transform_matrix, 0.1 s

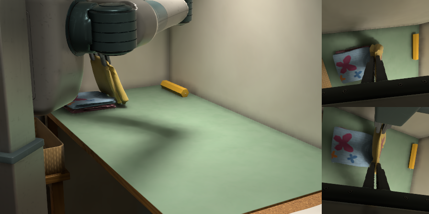R 670 70 965, 41 -2 -91, 71 -62 33, 6. L 748 159 965, 28 -17 -94, 71 -62 32, 5. Base. Camera -967 -721 1332, 90 32 -29, 33 -94 0
right matrix: 0.575 0.710 0.406 0.670 0.783 -0.622 -0.019 0.070 0.239 0.329 -0.914 0.965; gripper: 0.006
left matrix: 0.645 0.711 0.280 0.748 0.762 -0.624 -0.173 0.159 0.052 0.325 -0.944 0.965; gripper: 0.005
base: 0.000 0.000 0.000

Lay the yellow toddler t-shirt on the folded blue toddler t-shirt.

right matrix: 0.569 0.702 0.428 0.657 0.787 -0.615 -0.037 0.081 0.237 0.358 -0.903 0.959; gripper: 0.004
left matrix: 0.644 0.703 0.303 0.737 0.763 -0.617 -0.192 0.170 0.052 0.354 -0.934 0.959; gripper: 0.003
base: 0.000 0.000 0.001
